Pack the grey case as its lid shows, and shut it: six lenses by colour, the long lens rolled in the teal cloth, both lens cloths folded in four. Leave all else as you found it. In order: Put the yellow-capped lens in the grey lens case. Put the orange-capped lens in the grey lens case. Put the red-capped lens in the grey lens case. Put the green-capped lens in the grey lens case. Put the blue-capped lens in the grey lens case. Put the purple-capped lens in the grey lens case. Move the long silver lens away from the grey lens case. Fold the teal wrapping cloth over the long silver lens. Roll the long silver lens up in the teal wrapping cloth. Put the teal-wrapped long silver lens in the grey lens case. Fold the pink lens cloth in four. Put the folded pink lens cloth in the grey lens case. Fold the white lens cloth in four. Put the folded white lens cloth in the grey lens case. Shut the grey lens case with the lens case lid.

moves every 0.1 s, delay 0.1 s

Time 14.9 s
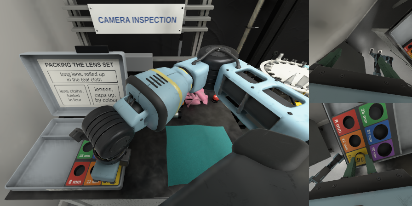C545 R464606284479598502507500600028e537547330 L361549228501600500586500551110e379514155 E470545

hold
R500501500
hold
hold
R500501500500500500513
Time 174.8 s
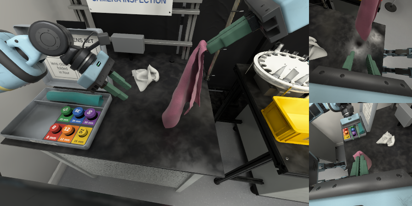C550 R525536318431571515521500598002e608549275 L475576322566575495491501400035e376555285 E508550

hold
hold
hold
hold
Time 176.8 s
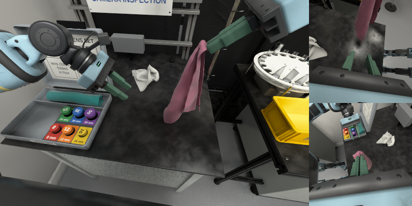C550 R525536318431571515521500598002e608549275 L475576322566575495491501400035e376555285 E508550

hold
hold
hold
hold
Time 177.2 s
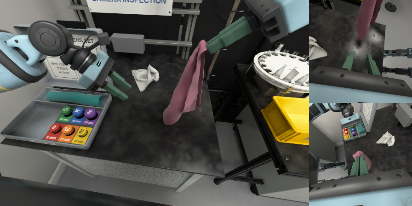C550 R525536318431571515521500598002e608549275 L475576322566575495491501400035e376555285 E508550

hold
hold
hold
hold
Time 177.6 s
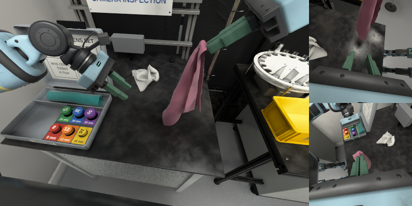C550 R525536318431571515521500598002e608549275 L475576322566575495491501400035e376555285 E508550

hold
hold
hold
hold
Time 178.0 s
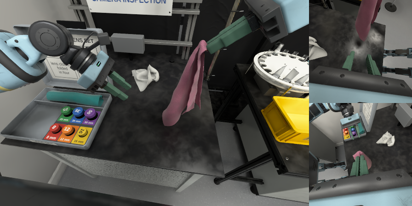C550 R525536318431571515521500598002e608549275 L475576322566575495491501400035e376555285 E508550

hold
hold
hold
hold
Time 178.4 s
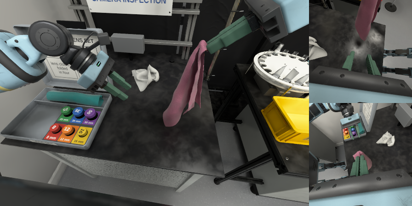C550 R525536318431571515521500598002e608549275 L475576322566575495491501400035e376555285 E508550

hold
hold
hold
hold
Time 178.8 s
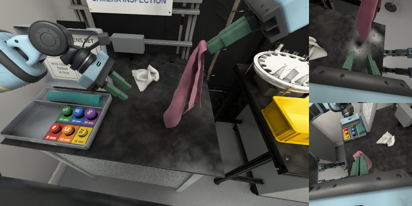C550 R525536318431571515521500598002e608549275 L475576322566575495491501400035e376555285 E508550

hold
hold
hold
R500500500499501500500
R500500500499504499500 L500500500500500499500
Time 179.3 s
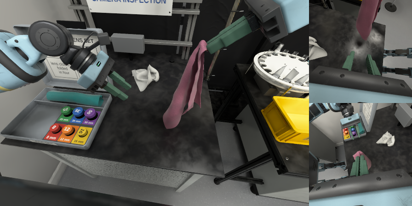C550 R525536318431571515522500598002e608549275 L475576322566575495491501400035e376555285 E508550

R500501501499507498500 L501500500499499498500
R500501501498510497500 L501501499499499498500
R501501501497513496500 L502501499500499498500
R501501502497515495500 L502501499500499497500
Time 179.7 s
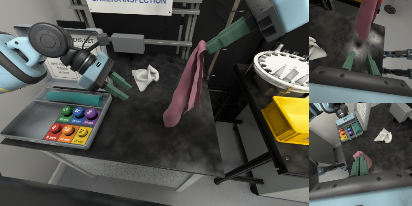C550 R525536319437574523536502593002e608547275 L476576322568573495492500400035e375556284 E508550

R501501501497515495500 L502501499500499497500
R501501501496515495500 L502501499500499497500
R501501501496516495500 L502500500500499497500
R501501501497516495500 L502500500499500497500
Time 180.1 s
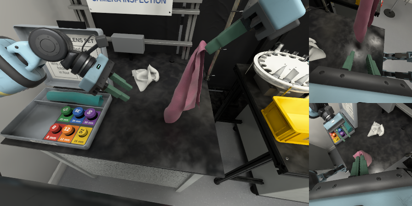C550 R526537319449580532557503582002e607542276 L477577322572570496494500400035e374557283 E508550

R501501501497515495500 L502501499499499497500
R501501501497515495500 L503501499
R501501501496515495500 L503501499500499498500
R502501501496516495500 L503501499500499497500
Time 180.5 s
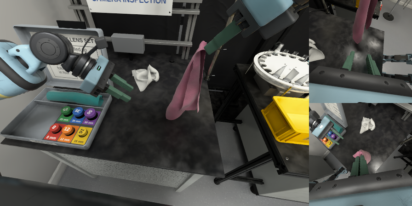C550 R526537320463585537574502567002e605536278 L478577321574567496495500400035e374558282 E508550

R501500501497516496500e492483503 L503501499500499497500
R501500501497515496500e496481501 L503501499500499497500
R502501501496515498500e497480498 L503501500500499497500
R502501500496516500500 L502501500500500498500
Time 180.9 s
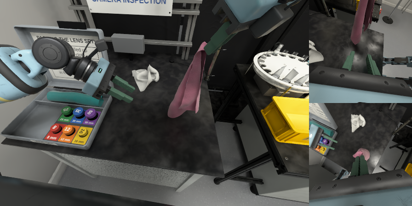C550 R527538320477589540588501548002e602529278 L479578321577563497497500400035e374559281 E508550

R501501500496516501500e498486498 L503501499499500498500
R500499501496516501500e497481497 L503500499500499497500
R501500501496516501500 L503501499
R501500500496516501500e495484498 L502501499500500498500
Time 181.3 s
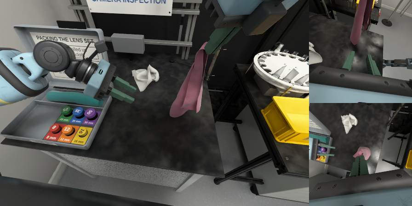C550 R527538320485591539597505526002e601522278 L480578321579561498497500400035e373560281 E508550

R501501500496516501500e496481496 L503501500500500498500
R501500500496516501500 L503501500500499497500
R501500500496515501500 L503501499
R501501501496515500500e493487499 L503501499500499498500
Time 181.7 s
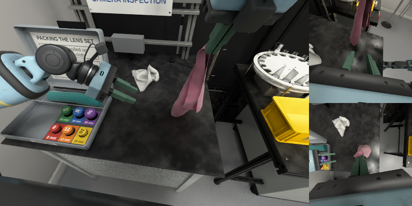C550 R528538320493593535600507502002e598517277 L482578321581558498498500400035e373561280 E508550

R501500501496516500500e493483497 L504500499500499498500
R501500500496516501500 L503501499500500497500
R500500500496516501500 L503501500500500497500
R500501500496516501500e492493501 L503501500500499498500
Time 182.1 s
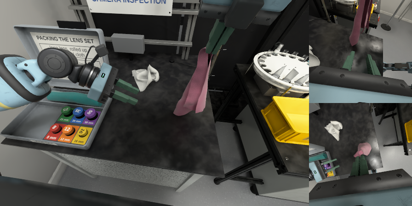C550 R528538321500595530597507478002e595512277 L483579320583555499499500400035e373563280 E508550

R500501500496516501500e493488498 L504501499500499498500
R501500500496516501500e493485496 L504501499500500498500
R501499500496516501500 L504501499500500498500
R500500500496516501500 L503501500500499498500
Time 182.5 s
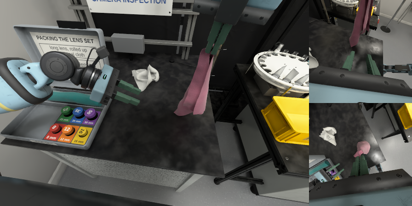C550 R528538321505597524589506454002e592507276 L485579320585553499499500400035e374564280 E508550

R500500500496515500500 L503501500500499497500
R500500500496515500500 L503501499
R500500500496515501500 L503501499500500498500
R500501500497514501500 L503500500500499498500
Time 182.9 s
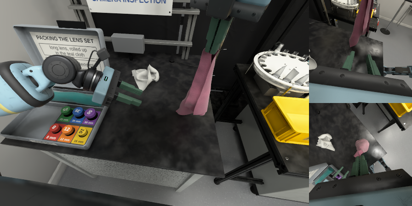C550 R528538321509598516576503435002e589506277 L486579320587550500500500400035e374565279 E508550

R500500500497512500500 L503501500500499498500
R500500500497511500500 L502501499500500498500
R500500500498509500500
R500500500499506500500 L501500500
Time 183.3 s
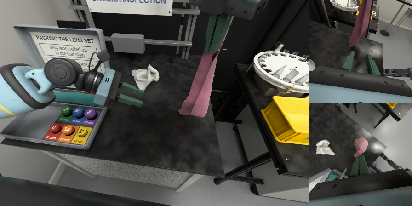C550 R528539321511599510564501423002e586506278 L487580320588547501501500400035e374566279 E508550

R500500500499504500500
R500500500499503500500 L501500500
L501500500500499499500
hold
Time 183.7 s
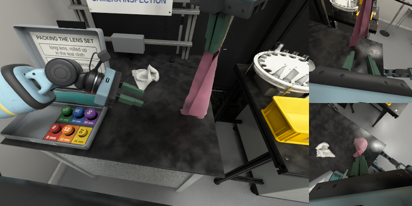C550 R528539321511599508561500421002e586506278 L488580320588547501501500400035e374566279 E508550

L500500500500500500500
hold
L500500500
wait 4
L504501499500501498500
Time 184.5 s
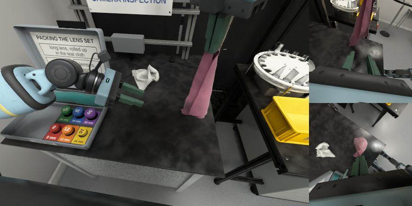C550 R528539321511599508561500421002e586506278 L488580320588547501501500400035e374566279 E508550

L510502497499502496496e504503503
L519504495499502494500
L526505493500503491494
L530506491500504489500
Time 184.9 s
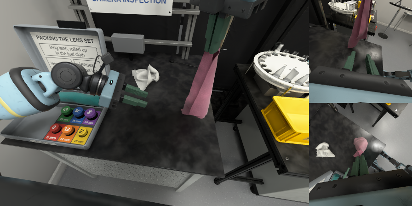C550 R528539321511599508561500421002e586506278 L493581318591541498499499400029e378570281 E508550

L531506491500504489500
L531506492499504490500
L531506493499503492500
L528505495500502495500
